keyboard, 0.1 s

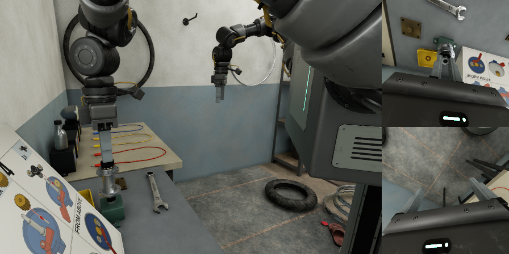R 145 138 1045, 0 100 0, -29 0 -96, 110. L -189 186 446, 0 100 0, 45 0 -89, 16. Camera 1146, 0 26 97, 100 -1 0

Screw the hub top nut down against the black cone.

L> x3
